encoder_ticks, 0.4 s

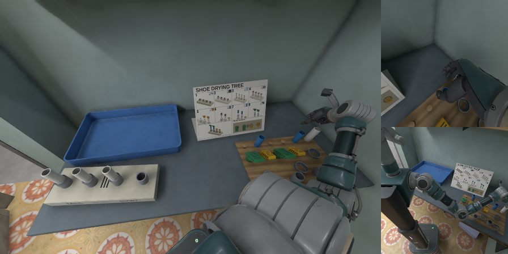R joints -26 44 84 77 39 -72 29, 150 -806 986, 41 1 -91, 0 -100 -2, 46, tips 15 16 124, 23 78 126, 6 77 125, -10 40 66, -21 39 60. Torso joints 755. Base. Head -37 48. Camera 112 -54 1475, 53 -40 -75, -60 -80 0
1757,2548,2999,2921,2496,1231,2380,46,15,16,124,23,78,126,6,77,125,-10,40,66,-21,39,60,755,0,0,2048,1628,2596

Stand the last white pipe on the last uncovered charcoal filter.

1728,2647,3081,2651,2554,1321,2207,46,15,16,124,23,78,126,6,78,125,-10,40,65,-21,39,60,756,0,0,2048,1628,2596
